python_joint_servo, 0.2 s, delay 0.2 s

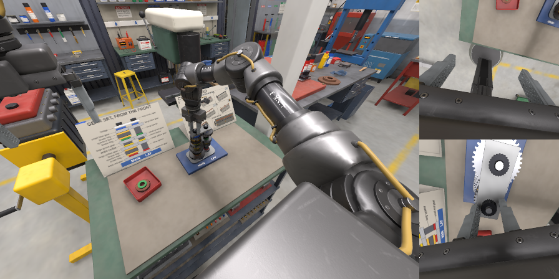R joints 105 23 -130 62 -66 28 17, 652 -330 233, 0 0 -100, -92 -39 0, 34. L joints 160 -1 -138 96 -30 65 -167, 454 56 555, 0 0 -100, 0 -100 0, 110. Torso joints 922. Base. Head -35 43. Camera 118 -48 723, 60 -42 -68, -57 -82 0
right.servo_j([1.829, 0.399, -2.261, 1.078, -1.148, 0.486, 0.301])
right.gripper.move(0.034)
left.servo_j([2.789, -0.026, -2.405, 1.676, -0.525, 1.130, -2.913])
left.gripper.move(0.110)
torso.move(0.922)
base.move(0.000, 0.000, 0.000)
head.move(-0.610, 0.750)

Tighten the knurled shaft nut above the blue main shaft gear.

right.servo_j([1.835, 0.395, -2.275, 1.083, -1.135, 0.489, -0.610])
left.servo_j([2.789, -0.027, -2.405, 1.675, -0.525, 1.131, -2.914])
